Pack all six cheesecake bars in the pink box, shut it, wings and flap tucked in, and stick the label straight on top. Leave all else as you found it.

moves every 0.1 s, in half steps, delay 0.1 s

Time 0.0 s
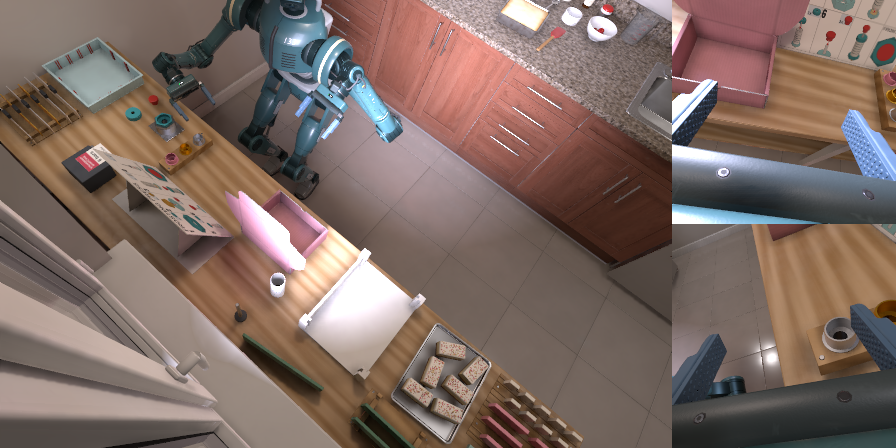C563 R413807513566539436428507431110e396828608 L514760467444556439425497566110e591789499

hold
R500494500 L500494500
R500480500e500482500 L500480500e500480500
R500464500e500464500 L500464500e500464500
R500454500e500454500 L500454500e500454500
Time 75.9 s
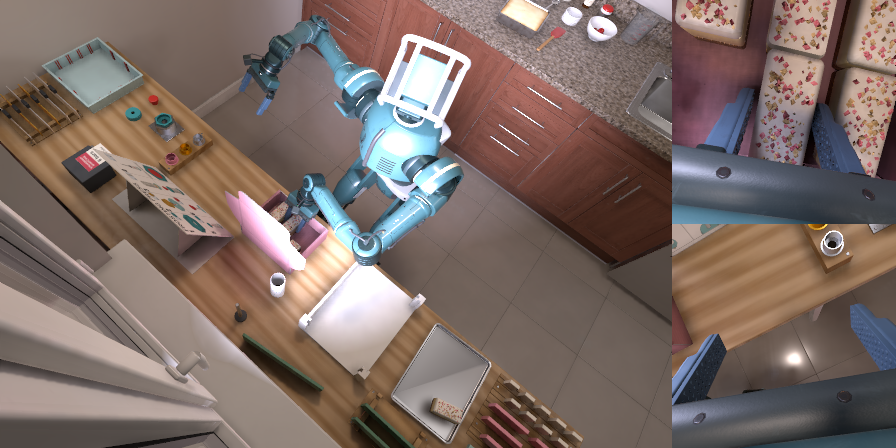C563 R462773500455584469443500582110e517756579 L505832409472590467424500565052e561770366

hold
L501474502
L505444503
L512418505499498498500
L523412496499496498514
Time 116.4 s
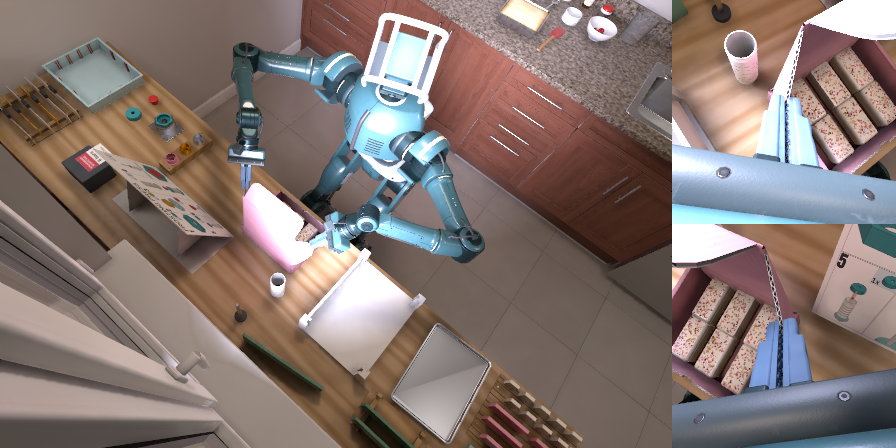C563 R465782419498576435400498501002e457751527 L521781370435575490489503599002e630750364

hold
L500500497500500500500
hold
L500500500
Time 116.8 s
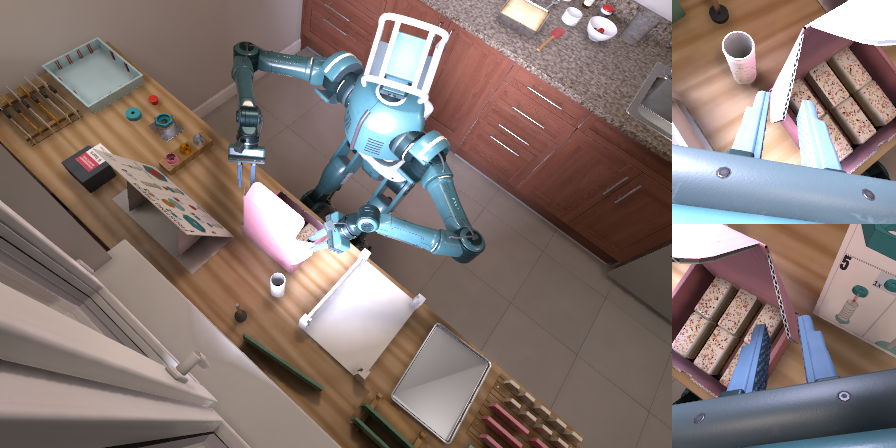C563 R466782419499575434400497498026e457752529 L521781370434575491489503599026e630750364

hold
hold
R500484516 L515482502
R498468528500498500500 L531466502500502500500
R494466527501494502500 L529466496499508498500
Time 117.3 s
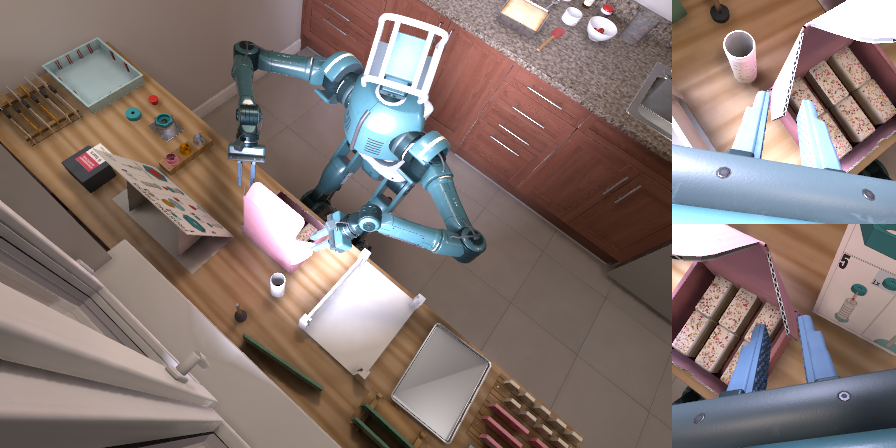C563 R466780421499575434400497498026e457751530 L522779370434575491489503599026e631750365

R488478513503486500500 L515482487502516496500
R479494497504482499500 L499496477502520496500
R477504489504478499500 L490506474502522496500
R478508484504478499500 L489508475502524496500
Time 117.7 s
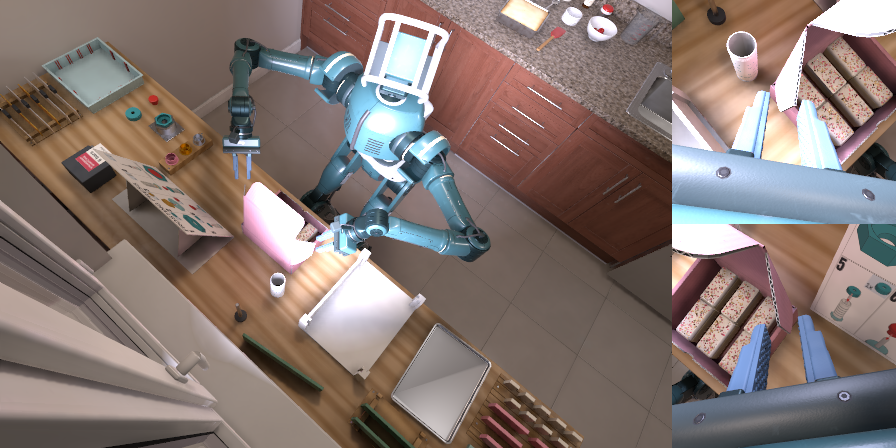C563 R463776423506576435401498488026e458750532 L525775367435576499501502600026e634750366

R477506483504478499474 L490508474503524495474
R477508486504478499500 L492508475502522496500
R477508486504478499500 L493506480502518496500
R478506487504480502500 L495504488
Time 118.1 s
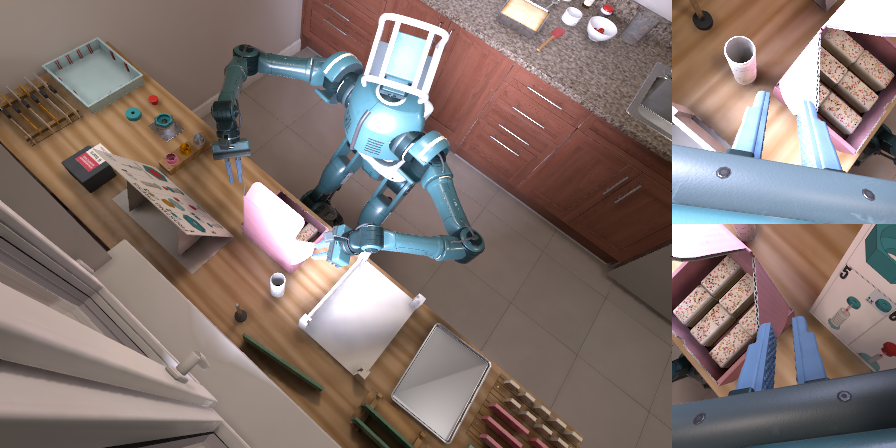C563 R458777420518578440404499471012e457752526 L523777362439578511518500598026e630751364

R482504489504484502500
R492504494503490500500
R499502498
hold
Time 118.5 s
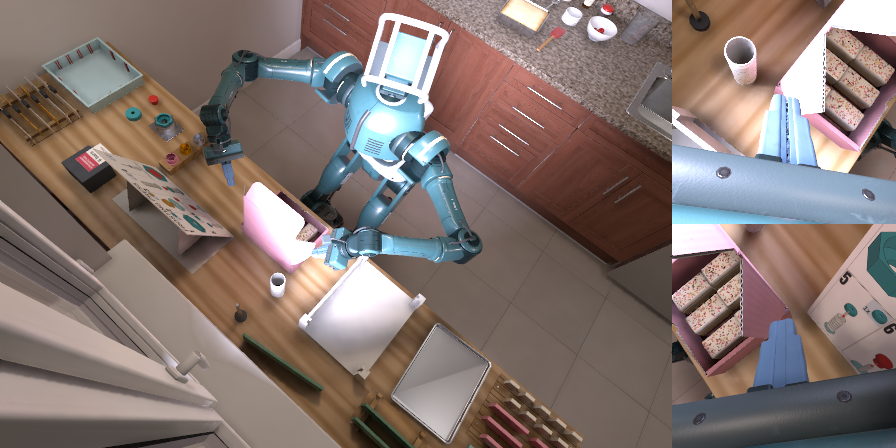C563 R455778418524579444408500461000e457753520 L523778361440579512520500598000e628751364

hold
hold
hold
R506514489 L488516505
R514530480 L477532510
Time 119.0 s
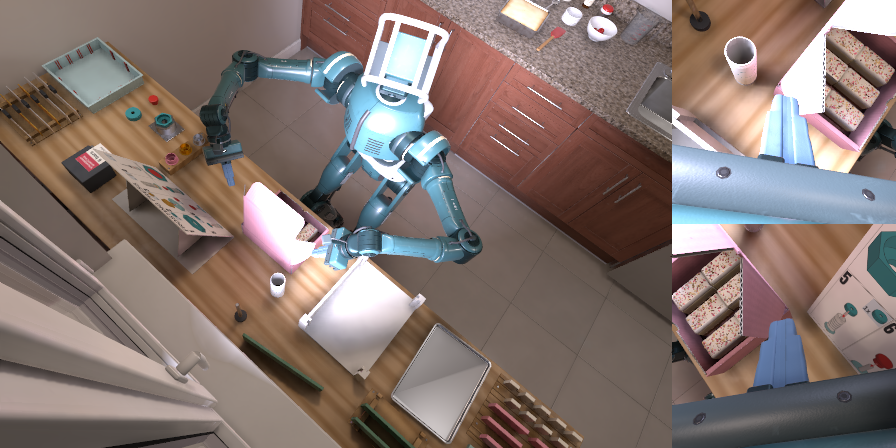C563 R455778418524579443408500461000e457753520 L522778361440579512520500598000e628751364

R519544473 L471544512500502500500
R520544472 L469544514e478502496
R523536477 L476536515e480504496
R525526486 L482524519e487504498
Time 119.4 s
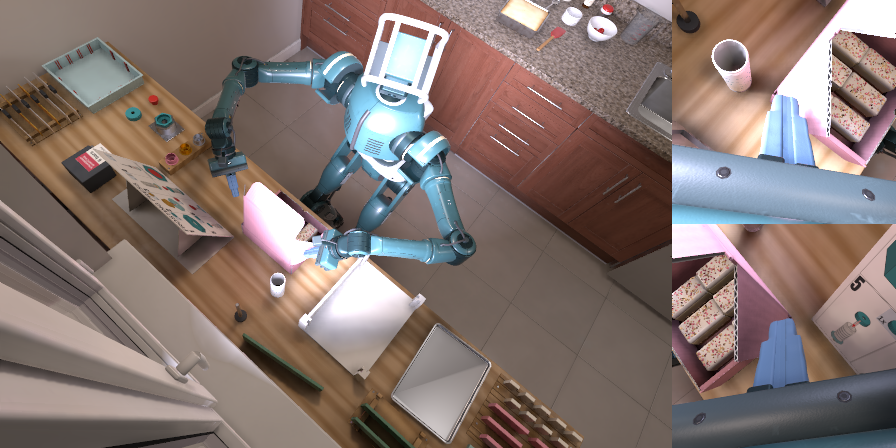C563 R459787413524579444408500461000e458756517 L516787363440579513521500598000e624752363

R527514498497504500500 L491514526500494500500
R530508503499510498500 L495506531500490500500
R535502501500514500500 L495502537500486500500
R541504501500514500500 L493506538501486502500
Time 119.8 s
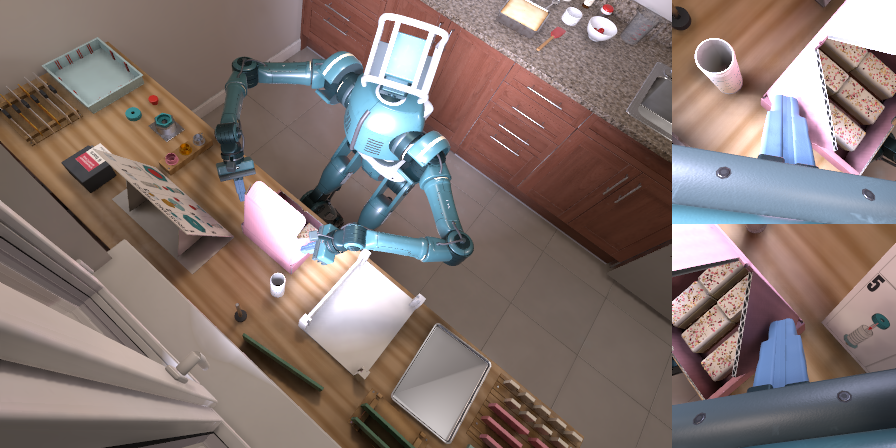C563 R465790412521579442406500466000e457757517 L515789369440579509516500599000e622752363

R540512513 L504512541
R535518528499498498500 L520520541500500500500
R536526535499492498500e498504534 L528526542500508500500
R533532535499488498500e499508533 L527532540501512502500
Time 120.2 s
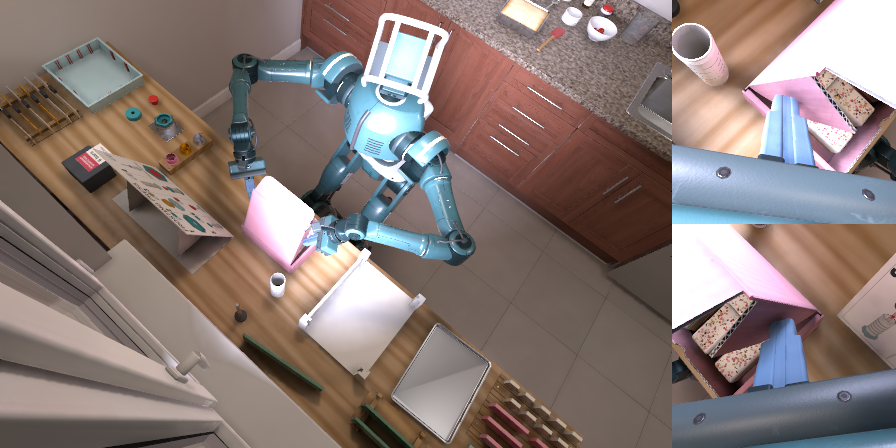C563 R472793416518579441405500470000e457757521 L517792376439579506511501599000e624753363

R530536532502486499500 L524536537501514502500
R529542530502484499500 L525540534502516499500
R528546526500484500500 L522544531502516499500
R525548523500484500500 L518548530500516500500
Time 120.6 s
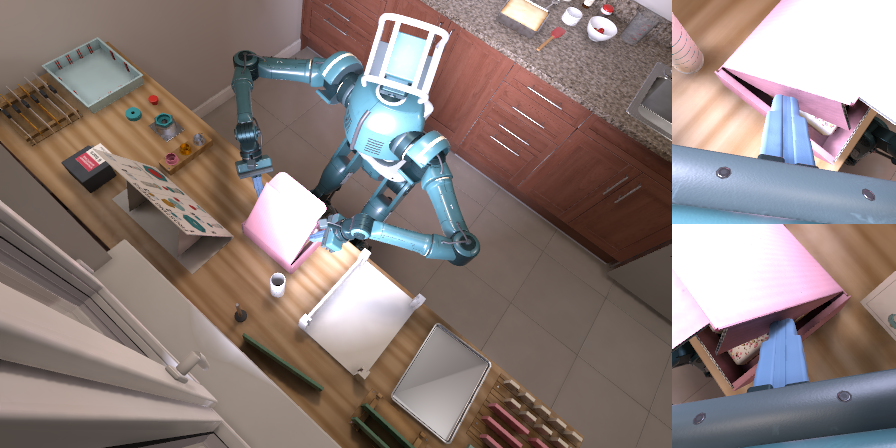C563 R478802423524579443408499460000e457761528 L523801384440579514522500597000e630756364

R520548520502484499500 L514546525501514502500
R516546515502486499500 L511544519501512502500
R512540511502490499500 L508538515500508500500
R508530509500494500500 L508528509500506500500
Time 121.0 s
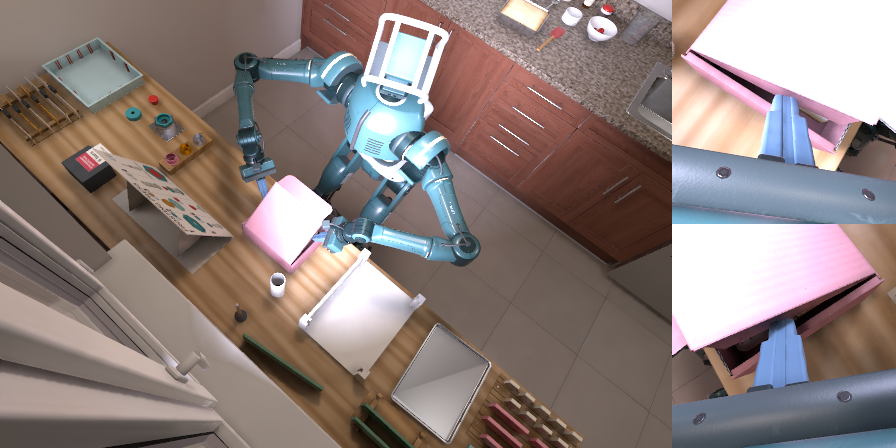C563 R481811426529579446412500452000e458765530 L526810388441579518530501595000e631759365

R493512522 L519508494502506499500
R483494541503500500500 L526490478503504497500
R491466566507504502500 L495468461506506492500
R505444581512508505500 L455452449509508486500e439480482
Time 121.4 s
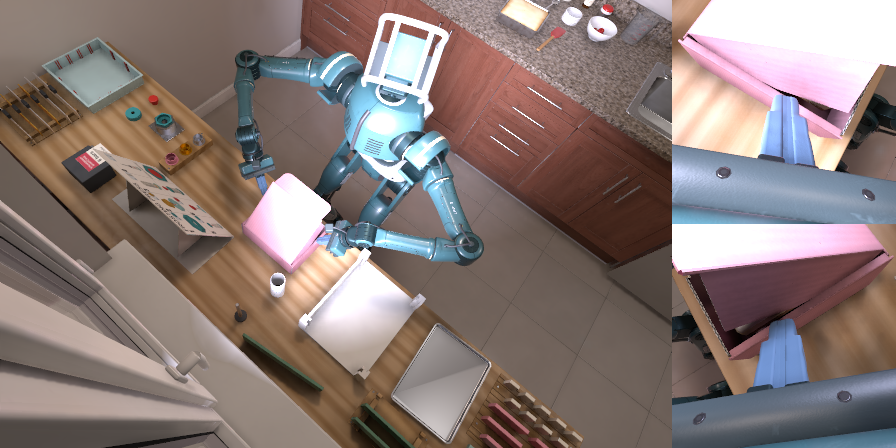C563 R480809435529580448412500452000e459764538 L528809383444580522533498594000e633759365

R513436587517512507500 L431444446512510484500
R520434586517514507500 L425444448511510482500
R534426572517520507500 L416458462511508482500
R544424544515526505500 L408480483512506484500
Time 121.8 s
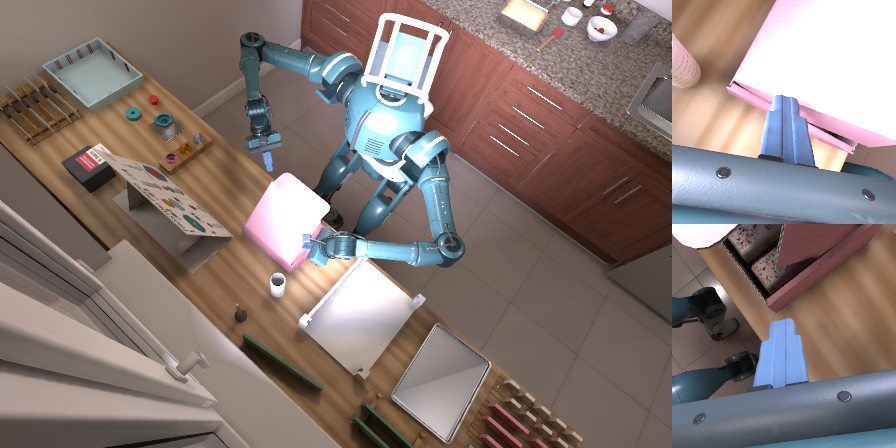C563 R485795452519587454408500462000e461756550 L512798374456584533539485591000e611755362

R557432501511532504500 L410516512511500485500
R565444462507536502500e482450415 L423546536508494488500
R565458432503538500500e484448384 L445554540506492492500
R565468416499538498500e494450369 L464542532502494496500
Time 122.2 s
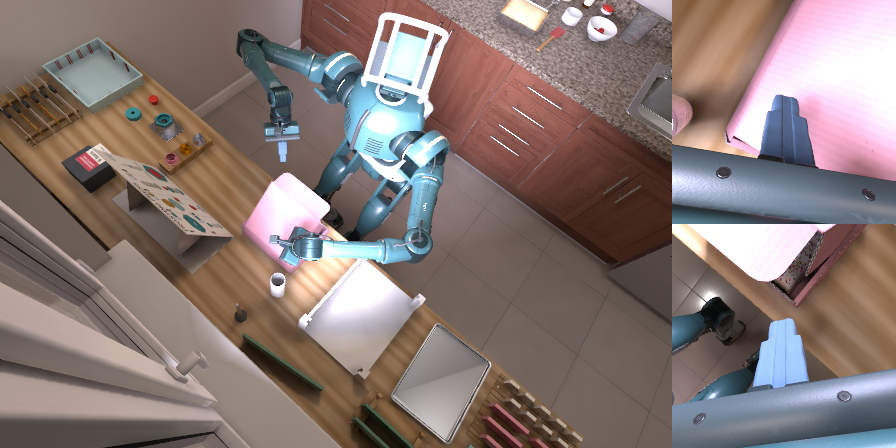C563 R497783446506590456401500486000e458746535 L496804379463585538536475590000e591757365

R564472409496538498500e508450363 L480524517500496497500
R558474412494534500500e521452372
R549478428496528501500
R536484447497522500500
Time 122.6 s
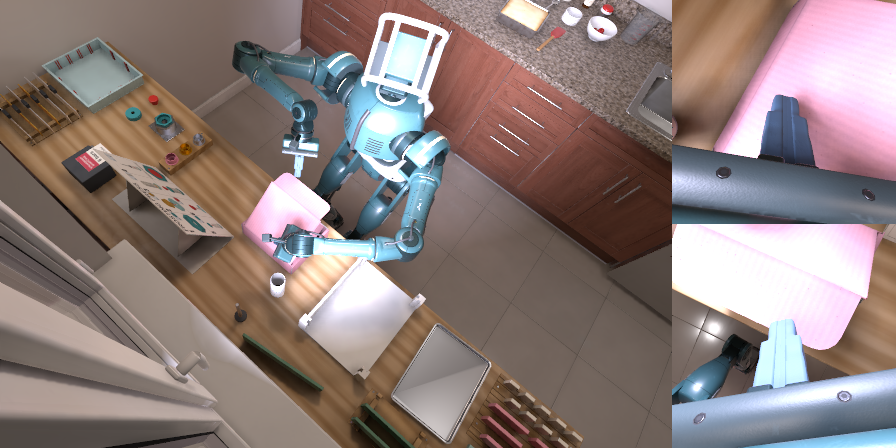C563 R509778428494589454401499511000e462736508 L494807381464585538534474591000e588758365

R516492473
R505498490
hold
hold
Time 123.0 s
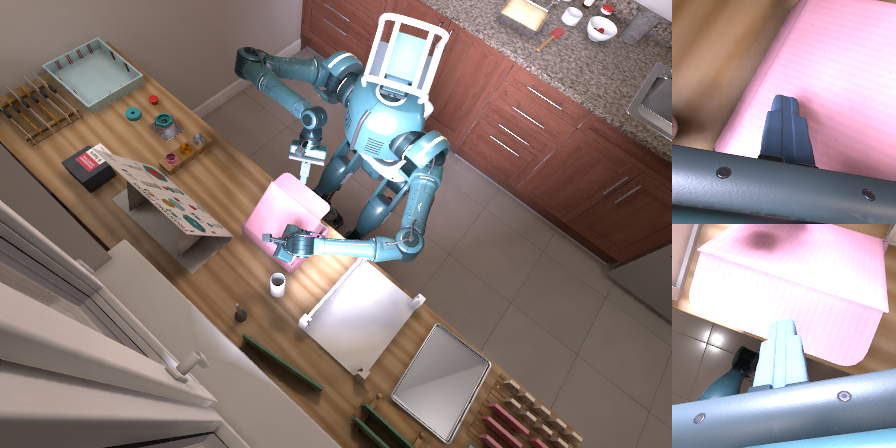C563 R511777425492588454401500516000e463734503 L494807381464585538534474591000e588758365

R504514505 L507508508
R508530509 L512516516
R509542513 L512518516
R509542513 L509512511
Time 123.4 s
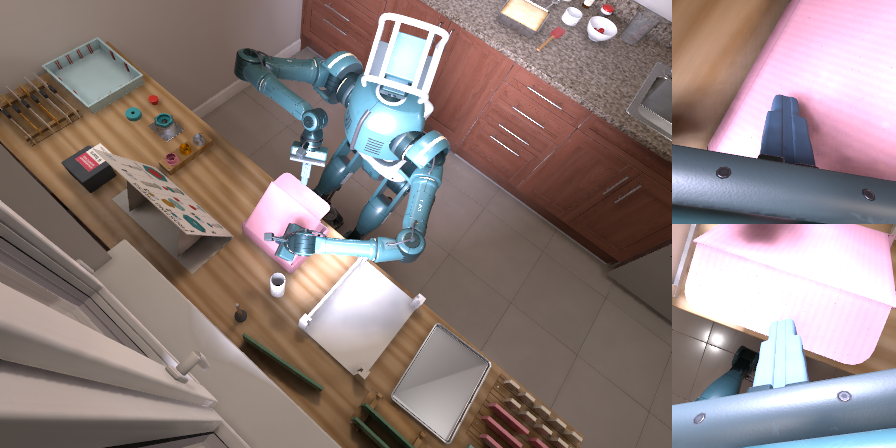C563 R512780426492588454401500516000e463736503 L495809383464585538534474591000e589759365

R508538512 L505506506498500501500
R508536509 L504506505
R505538506 L503504503
R503542503 L504506505
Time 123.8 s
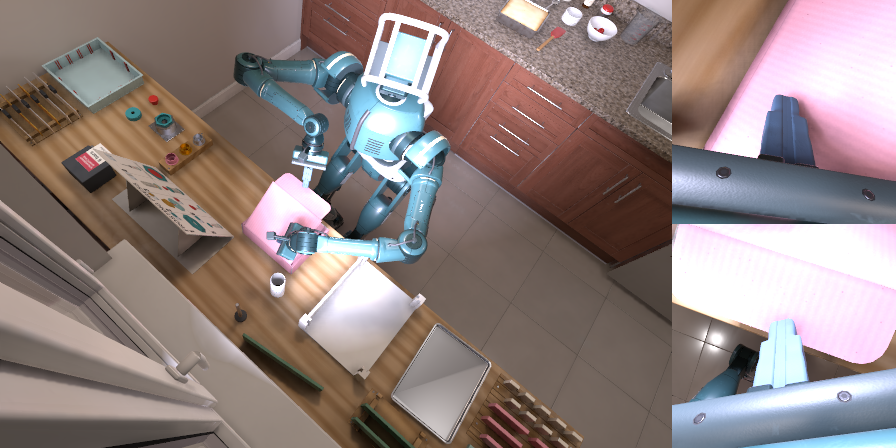C563 R513789428492588454401500516000e462740503 L496810384462585537534476591000e591759365

R499544498 L504504505500500500500
R496542495e499518496 L504504505
R493536492 L504506505498502501500e504494499
R492530491 L504506505
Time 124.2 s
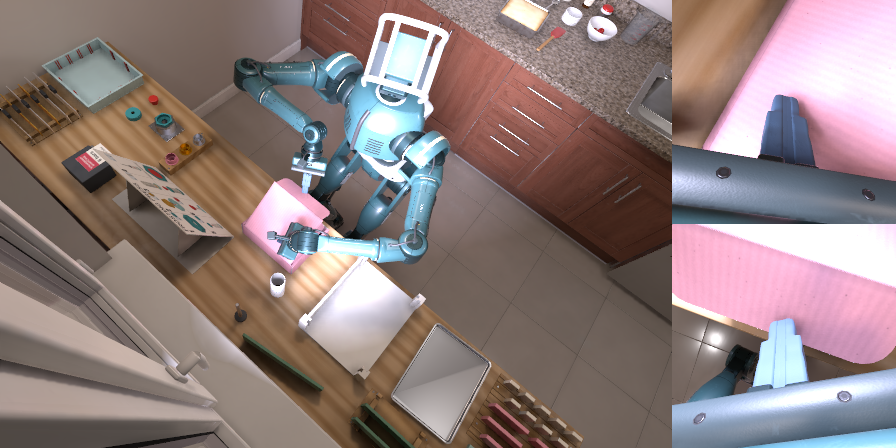C563 R513798427492588454401500516000e461745502 L496810384462585536533476591000e592759364

R491528489 L504506505
R489530488 L505506506499500498500
R488526486 L505506506497500500500
R488522486 L505506506
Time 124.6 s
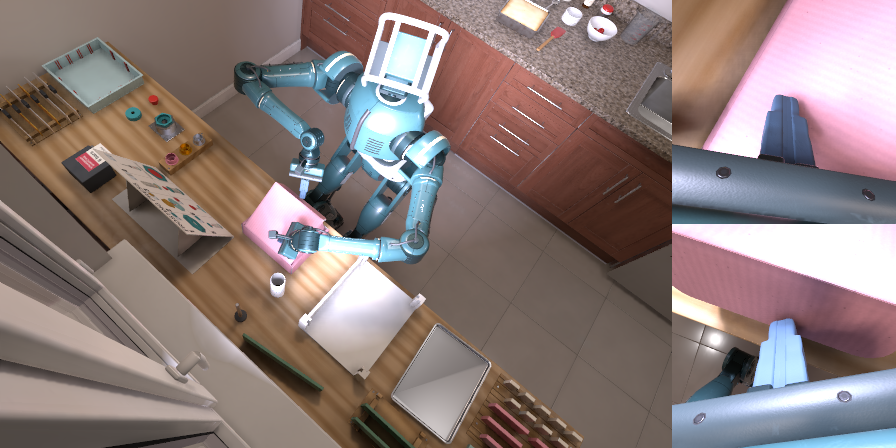C563 R512804426493588454401500516000e461748501 L496811385461585535534478592000e592758364

R491514489
L504504505502502499500
hold
hold
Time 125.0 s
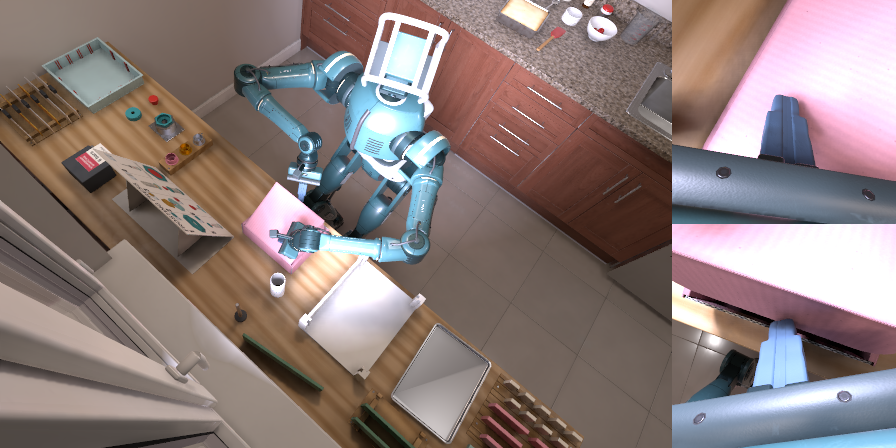C563 R510806424493588454401500516000e461750501 L496811385460585534534479592000e593758364

R500516500 L507508508499502498500
R503532503 L508514509496502501500
R504540505 L509516511497502503500
R503538503 L508516509497502503500
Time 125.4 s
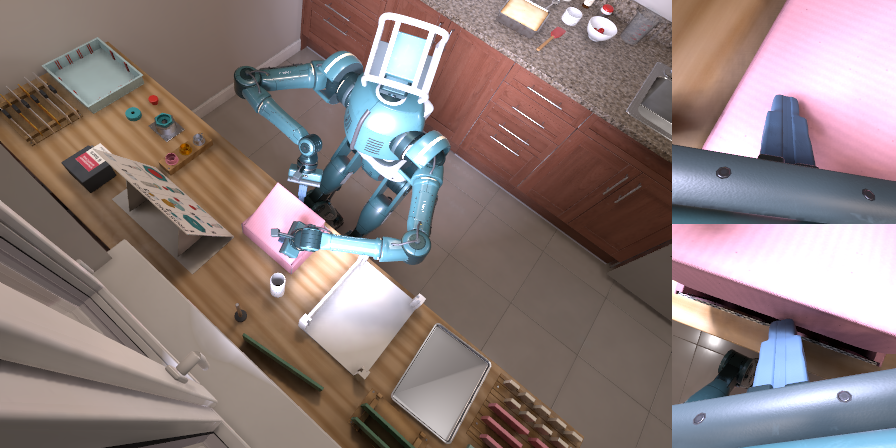C563 R511810425492588454401500516000e461752501 L497812385459585532535482592000e594758364

R501536502 L508514509496502501500
R501530502 L508514509
R501516502 L507510508499500498500
R503504503 L505510506
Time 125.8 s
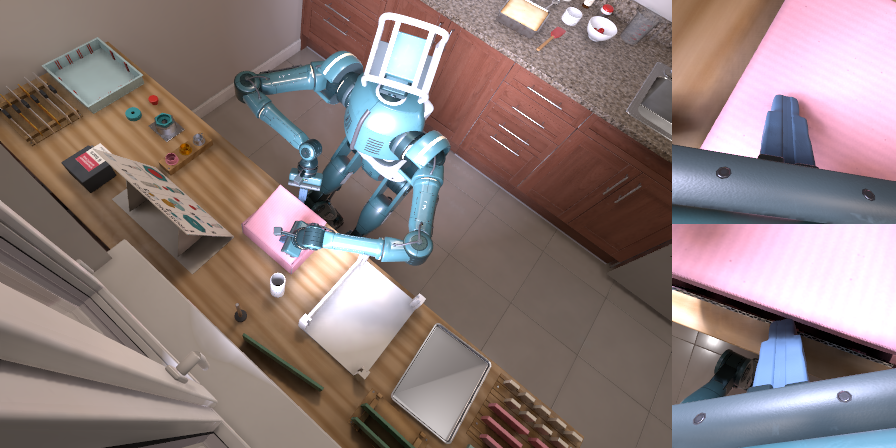C563 R512817426492588454401500516000e461757500 L498814386457585530535485592000e595759364

R505496506e499490498
R509492513 L504508505502502499500
R513480521 L505514506500502500500
R514466528 L507518508496502501500
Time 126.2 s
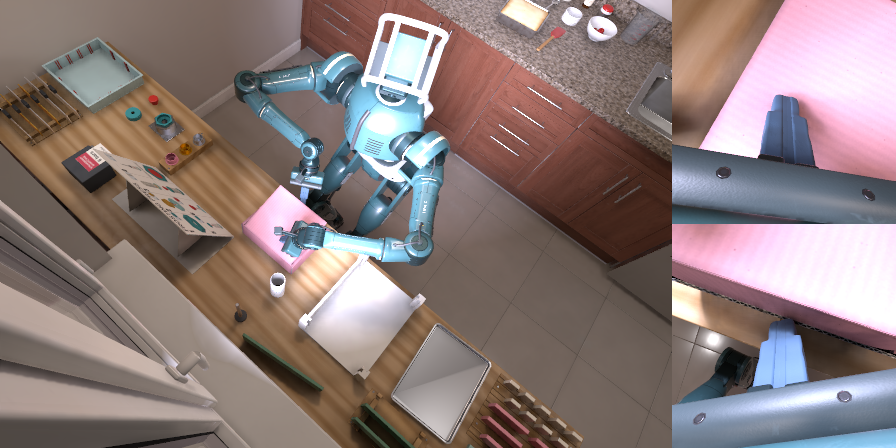C563 R514816428492588454401500516000e461756501 L498814386455585529535486593000e596759363

R498444531 L508524509496502501500
R481428530 L507524508496500501500
R476432524 L504520505496500501500
R480450517 L504518505
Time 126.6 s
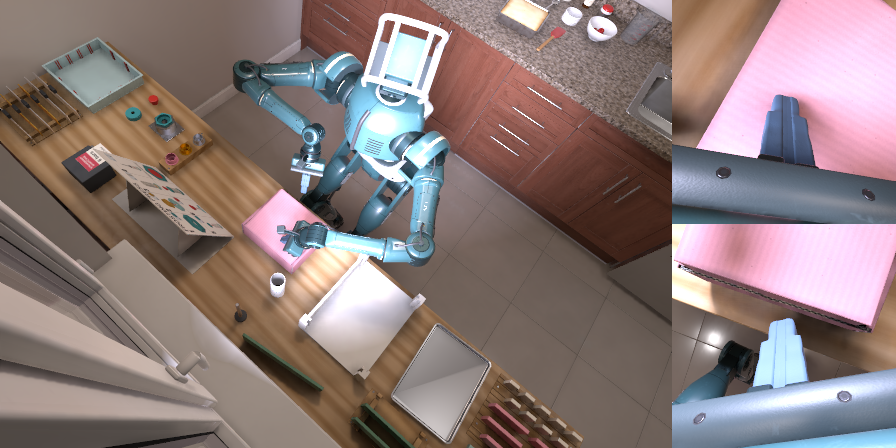C563 R512803435492588453401500516000e459749508 L498816387453584526535491593000e598760363

R489474509 L504518505
L503516503
L503516503
R499500498 L503512503
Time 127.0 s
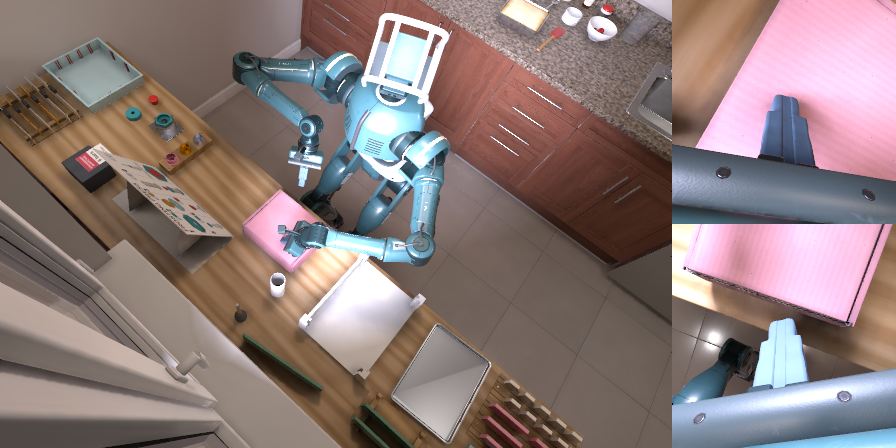C563 R510800436492588454401500516000e459747511 L498818387453584526536491593000e598760363

L503488503
L503464503
L500448500
L500452500
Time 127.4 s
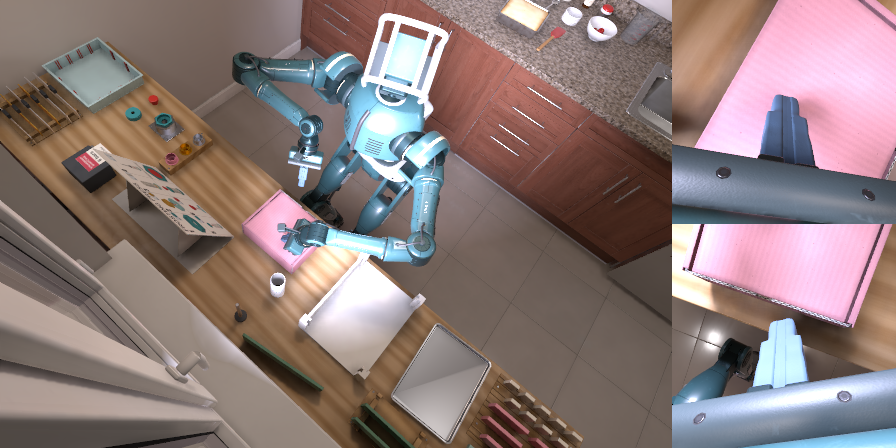C563 R510799436492588454401500516000e459747511 L499813387454585526536491593000e598759363

L500472500
hold
L500500500
hold
R500500500500500500536 L502498499498500501540
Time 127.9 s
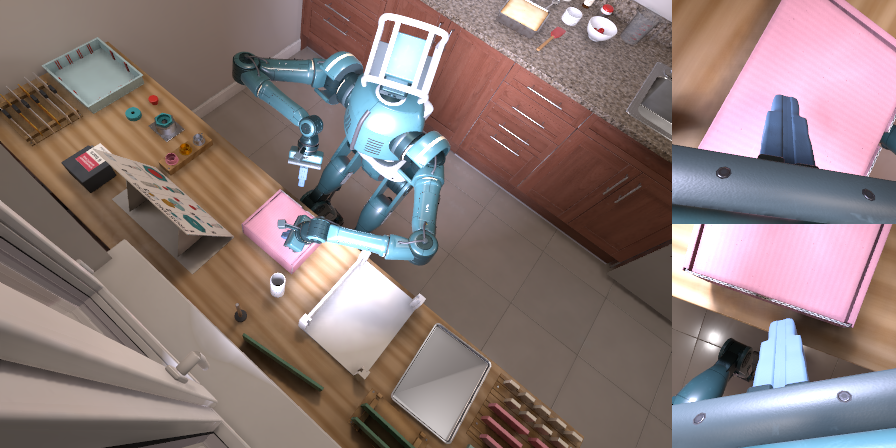C563 R510799436492588454401500516000e459747511 L499808387454585526536491593000e598756363

L514490488497492503540
L528480478498482504540
L545470466498472507540e563476496
L552464460495468507540
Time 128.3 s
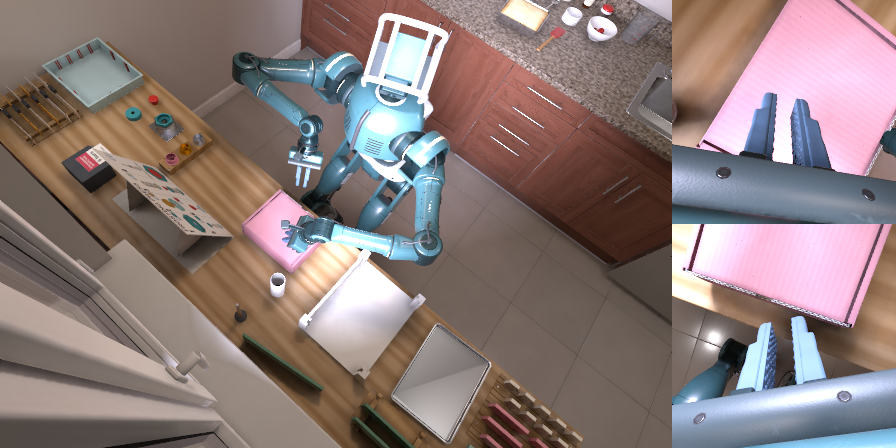C563 R510799436492588454401500516020e459747511 L502806385451584522530492595019e603755362

L557460456495466507540
L557462456495466507540
L558460454495464507540
L558460454495466507540
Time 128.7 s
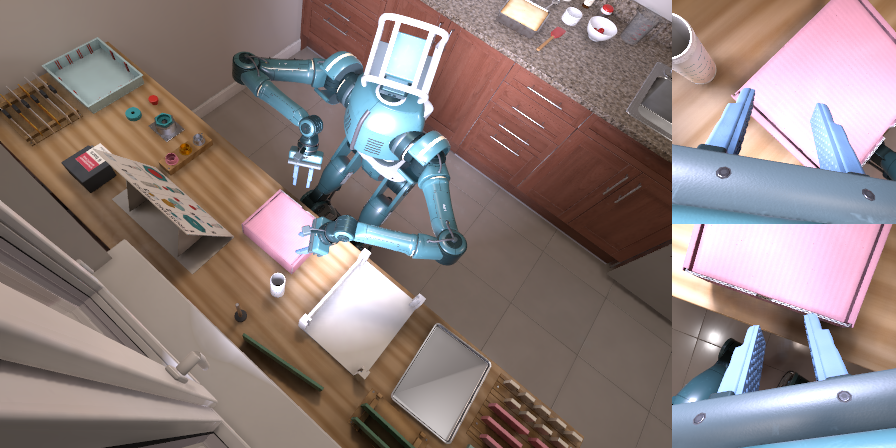C563 R510799436492588454401500516036e459747511 L513798376443582507506496600055e619751362

L558460454494466508540
L555462457495466507537
L545470463497472505500
L531480475498482504500
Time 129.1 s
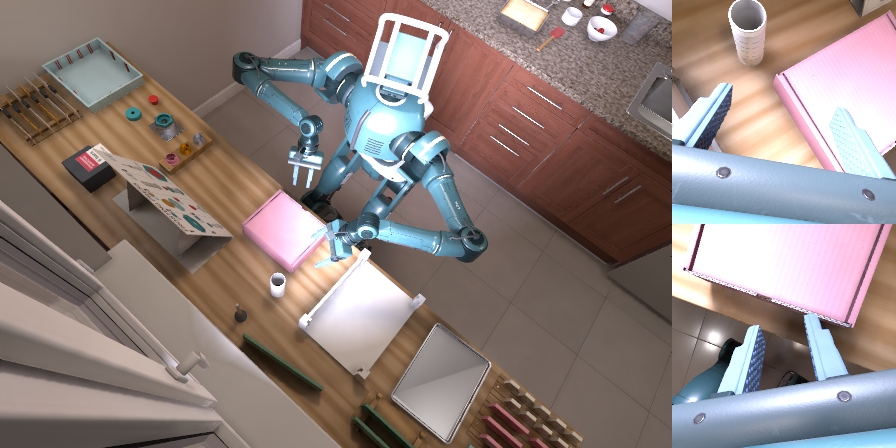C563 R510799436492588454401500516036e459747511 L527788366438578487478499598096e636750366

L517490486497490503500
hold
hold
hold
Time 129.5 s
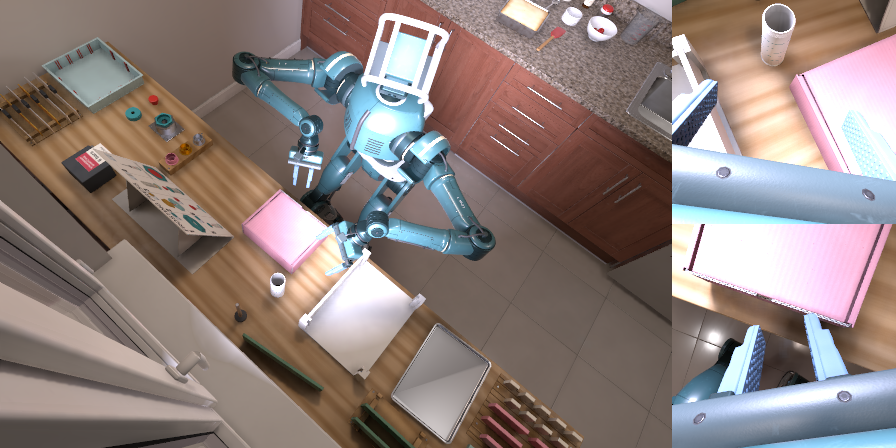C563 R510799436492588454401500516036e459747511 L530786363438576482472500596110e638750367

hold
R504502499500500497500
R511504501502496493500
R517504501505494488500
R524504503505492482500e498504507
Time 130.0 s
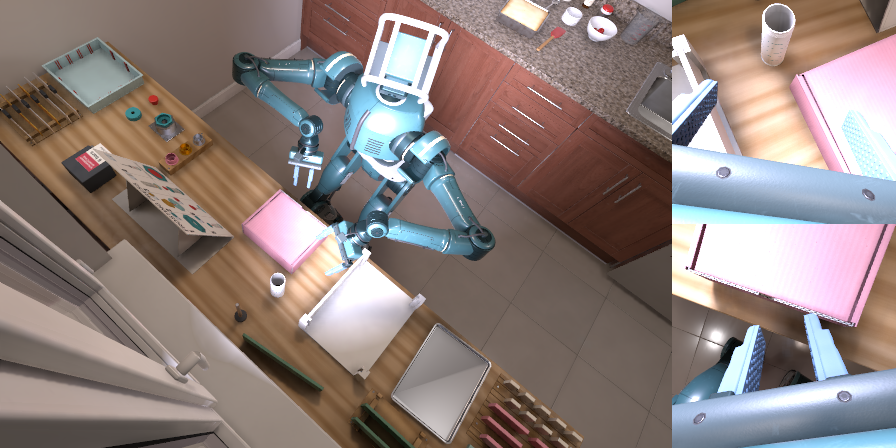C563 R511800436494589454401502515036e459747511 L530787363438576482472500596110e638750367

R531504502506488479500
R538502501506486473500
R543496500504486468500 L500500500
R548488498501484462500e496524514
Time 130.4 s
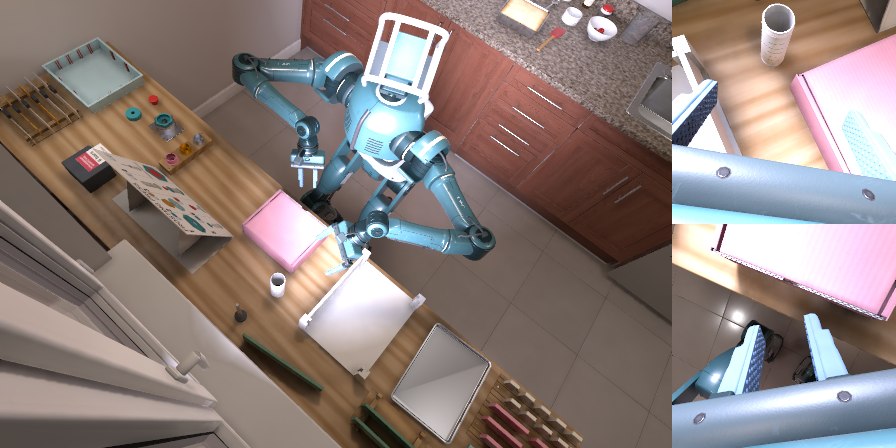C563 R518800436512590458402516508036e458749512 L530786363438576482472500596110e638750367

R550478493497484457500e496524517
R549466486493486453500e497524518
R545452479488490450500e497528518 Le500498500
R536440471484494445500e496530522
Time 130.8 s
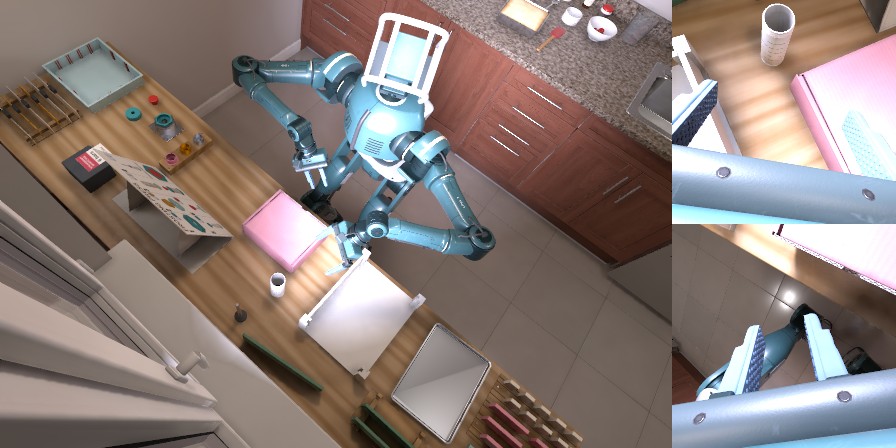C563 R528796434543581459411545496036e458754515 L530786363438576482472500596110e638750367

R522428465478500442500e497536527
R503414455473508442500e498536525 Le500494500
R478406445468516443500e501538526
R450404437467524444500e501538528
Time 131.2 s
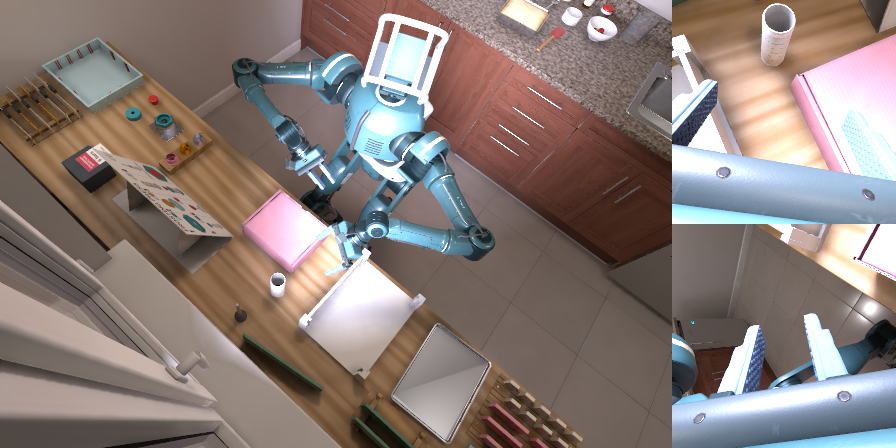C563 R532778425572544446440578484036e457763521 L530786363438576482472500596110e638749367

R419410435467536447500e504536529
R388418433468546448500e504534531
R355432438472556453500e505534536
R329454448479564460500e508534533
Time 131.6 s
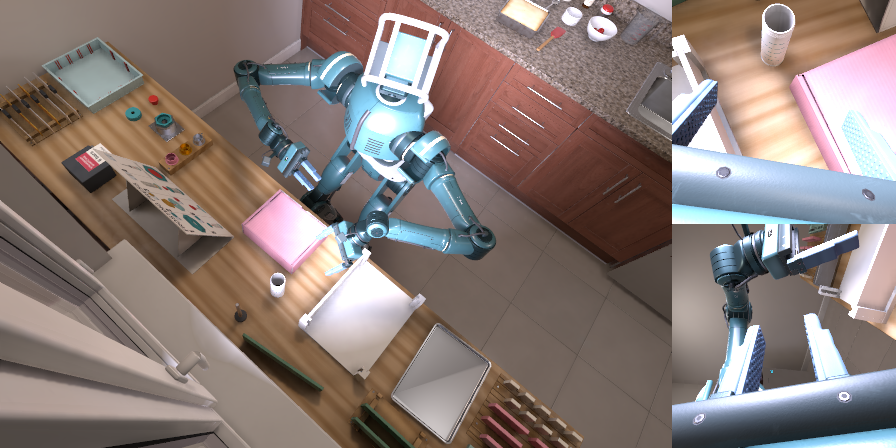C563 R517762414565507425464590477036e458768525 L530786363438576482472500596110e638749367

R307482459488570465500e509536535
R296512477498574467500
R286534496506574471500e509524535
R276546521514574477500e508514536
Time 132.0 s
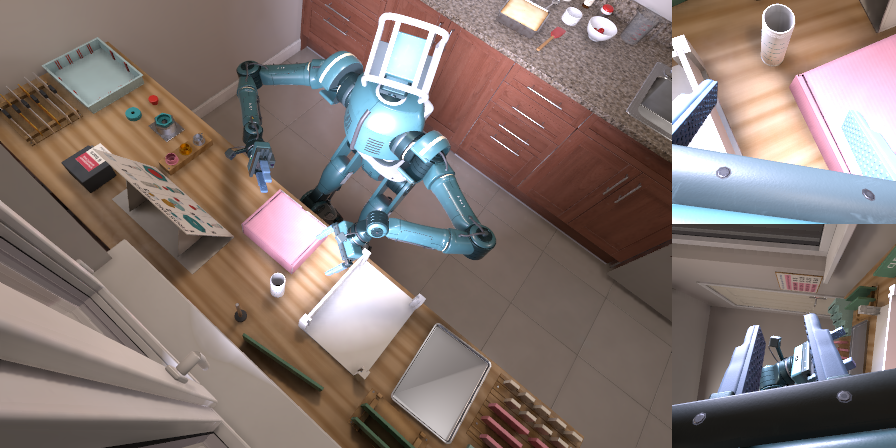C563 R472758405514486402480596483036e460775534 L530786363438576482472500596110e638749367

R277552546522572483500e508508536
R286550568527568485500e506502534
R307552584529560485500e505498530
R326558599532554482500e505496530
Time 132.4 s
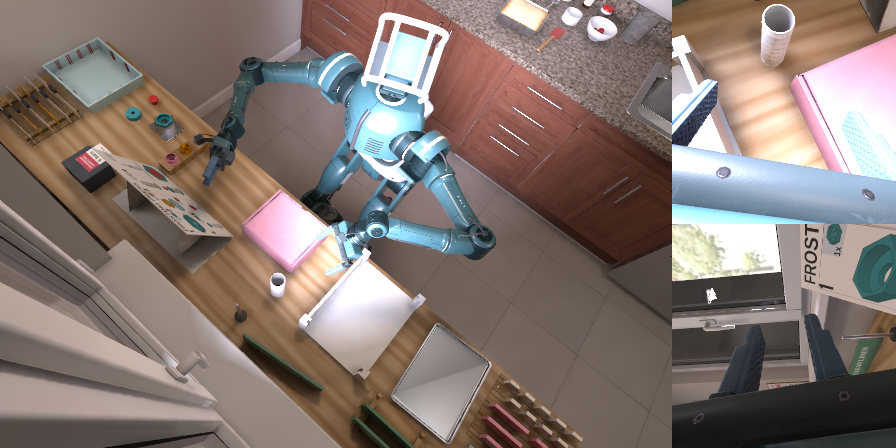C563 R432766414469499405488599503036e461776540 L530786363438576482472500596110e638749367

R358560605533546479500e505494530
R381562610533538477500e507496529
R407560606531528475500e505494524
R430554599529520475500e505492524
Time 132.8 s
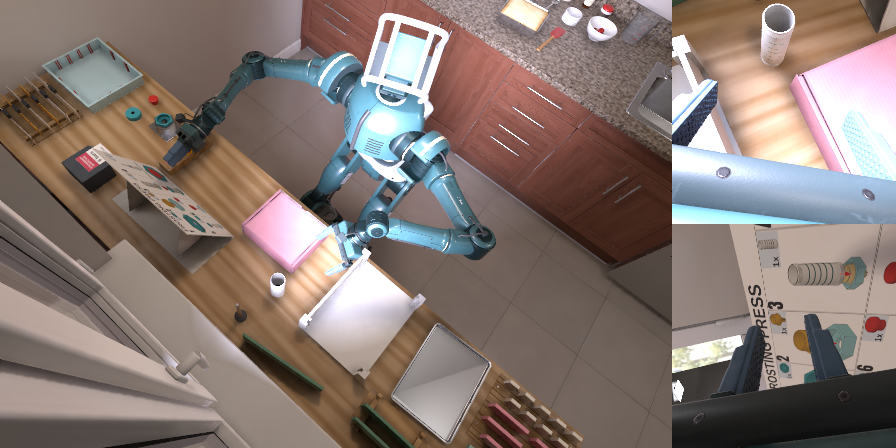C563 R401779437441527424508596527036e463775546 L530786363438576482472500596110e638750367

R448550593526516475500e504494520
R465544584521510476500e504492520
R477534571518506479500e505492517
R484526564516502478500e505494514
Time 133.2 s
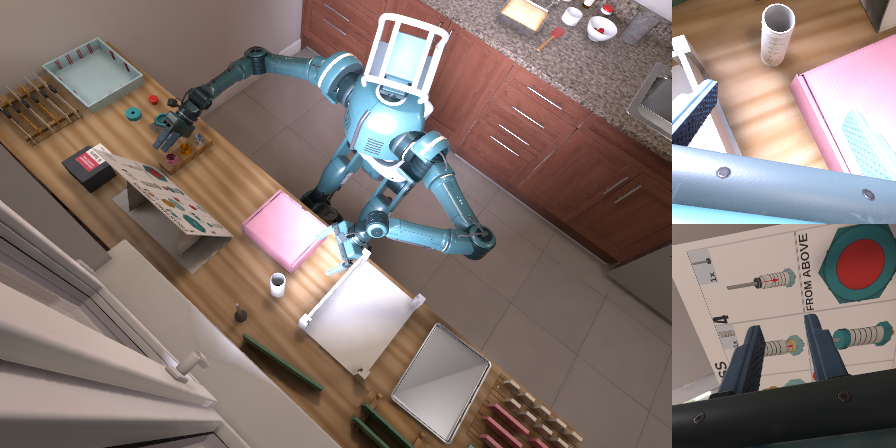C563 R389790456441550437529586542036e464773551 L530786363438576482472500596110e638749367

R492524552513500481500
R496518544508500485500
R499512533505498488500
R500508524505498490500
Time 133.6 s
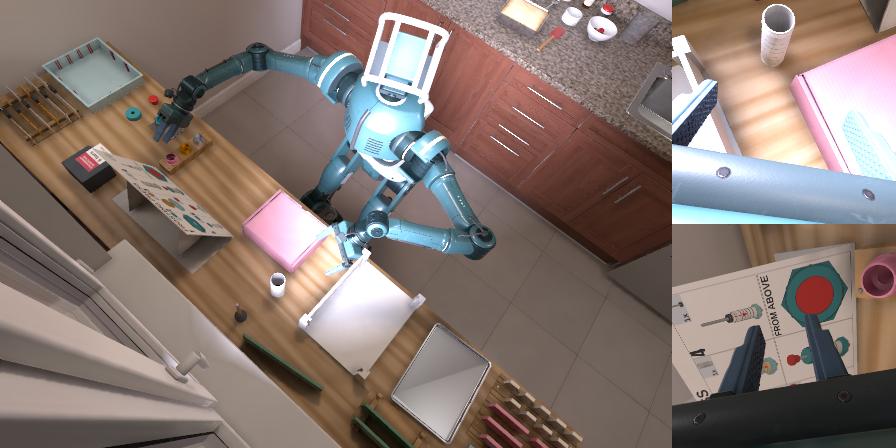C563 R387795469448564443541577549036e465772555 L530786363438576482472500596110e638749367

R500504516503498495500
R501502507502500496500
hold
R500500500500500500500
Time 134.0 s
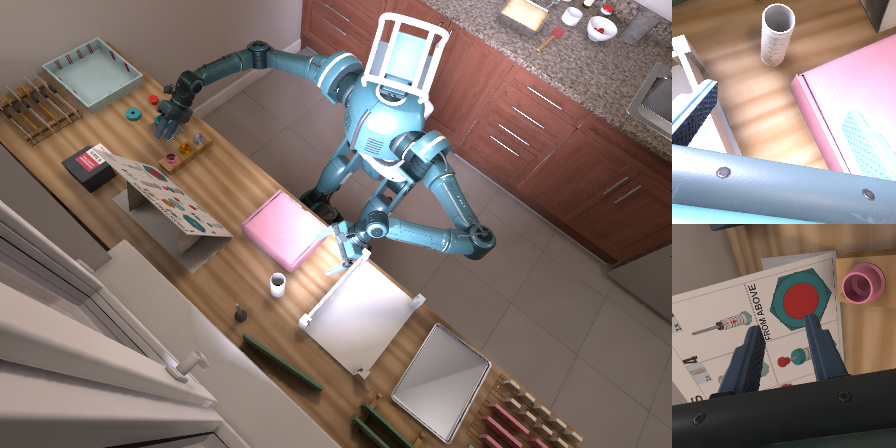C563 R387795472452567444544574551036e465771555 L530786363438576482472500596110e638749367

hold
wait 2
B503496500
B507489500
B511481500
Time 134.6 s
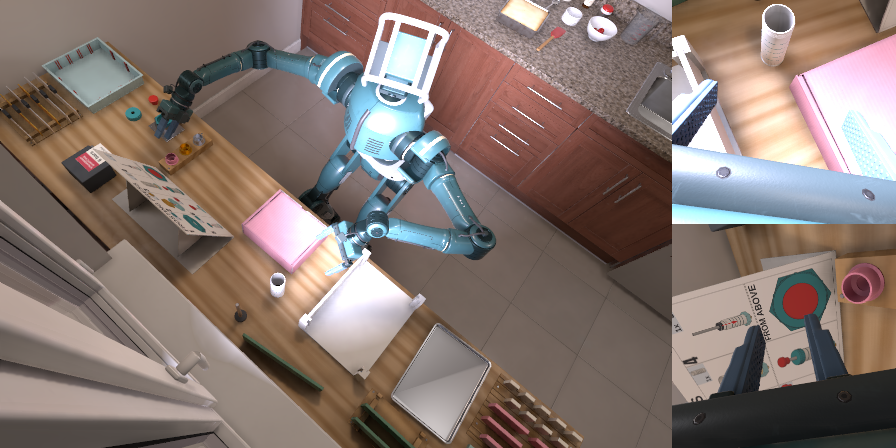C563 R387795472452567443543574551036e465771556 L530786363438576482472500596110e638749367

B513475500
B516471500
B518468500
B520466500
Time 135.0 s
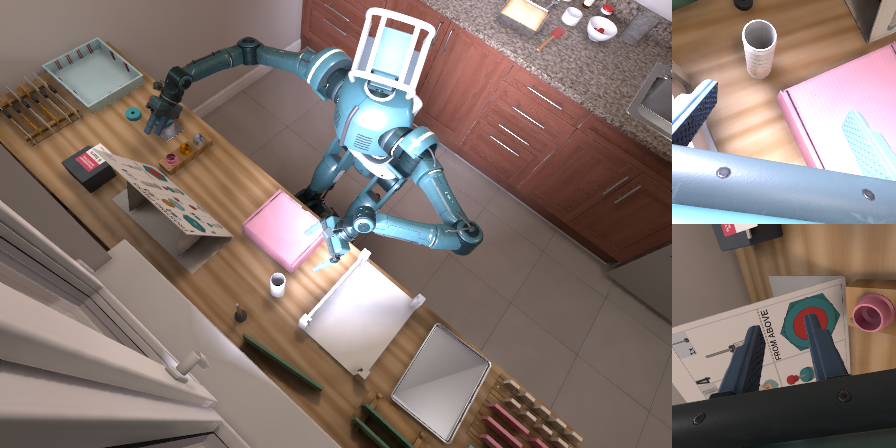C563 R377795475452567443543574551036e454771559 L519786367438576482472500596110e627749371

B520465500
B520464500
B519467500
B518469500
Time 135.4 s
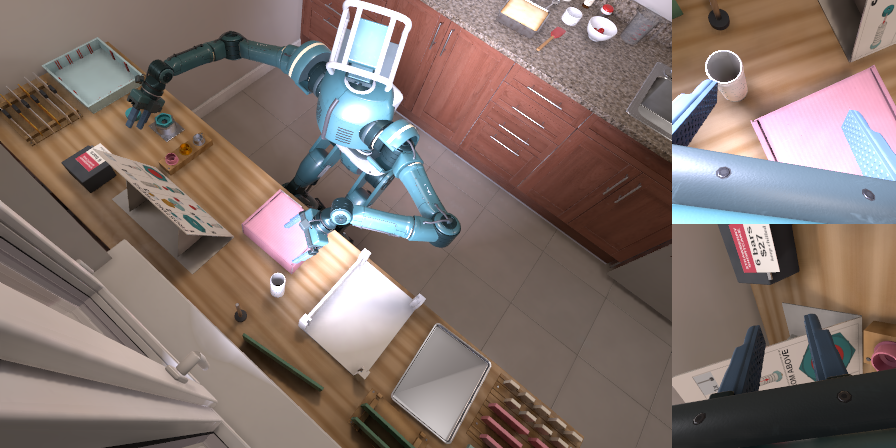C563 R360796481452567443543574551036e438771565 L503786372438576482472500596110e611749376

B515474500
B512479500
B508485500
B505491500
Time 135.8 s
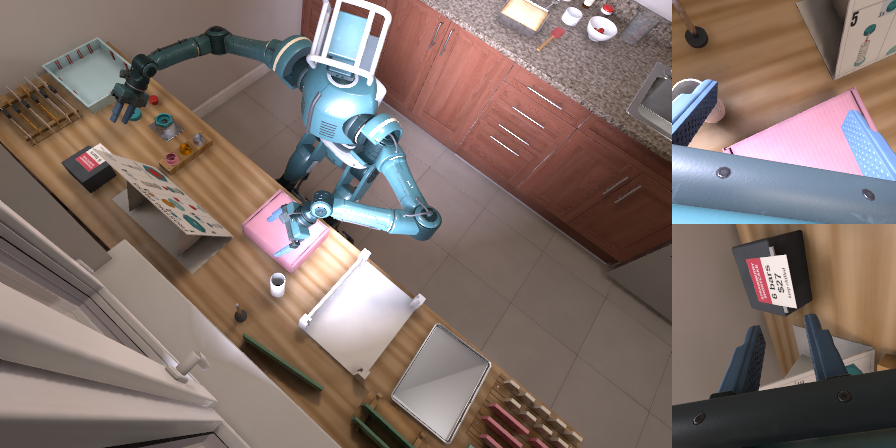C563 R347796485452567443544574551036e425771569 L490786376438577482472501596110e599749380

hold
hold
hold
hold
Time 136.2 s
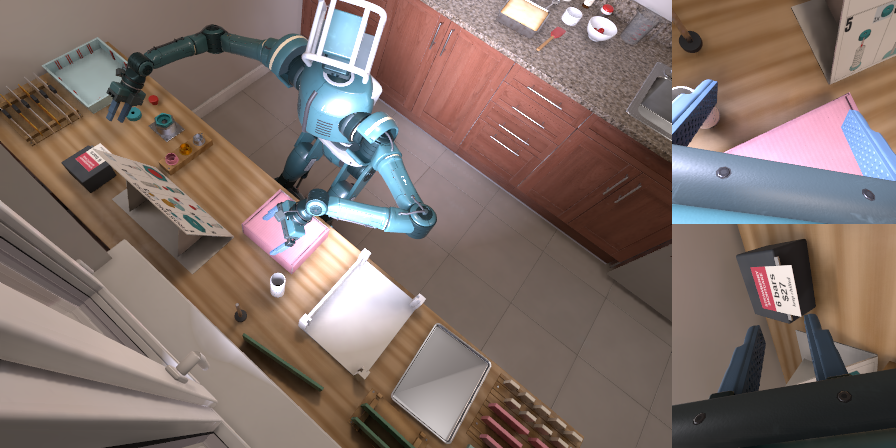C563 R345795486452567443543574551036e423771569 L488786377438576482472500596110e596749381

hold
R491522484500500500496
R482546465500500500494
R472566450
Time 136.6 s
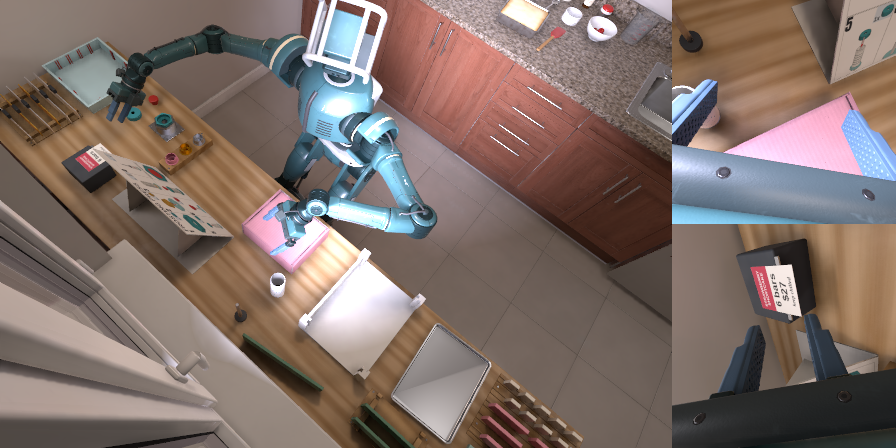C563 R344798484452567443543574551036e422774566 L488786377438576482472500596110e596749381

R468570445
R469564450501500502500
R470550460
R473536466
